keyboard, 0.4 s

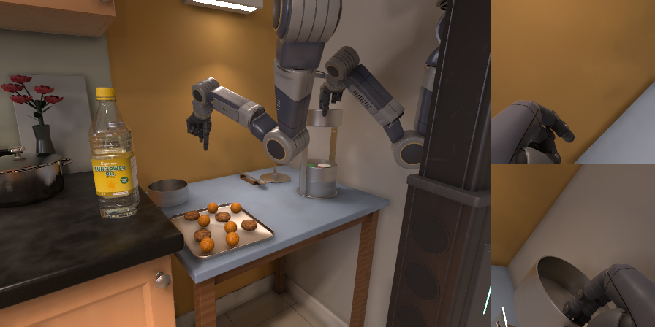R 274 78 981, 6 92 39, 15 -39 91, 0, tips 15 42 123, 23 53 125, 6 53 125, -11 43 56, -22 42 51. L -155 190 1002, -6 98 16, 34 17 -92, 41, tips 15 -8 125, 15 -85 126, 6 -44 74, -10 -40 66, -22 -39 60. Base. Camera 403, 0 26 97, 100 0 0

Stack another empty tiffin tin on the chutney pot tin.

R> d1 f5 w2 i1
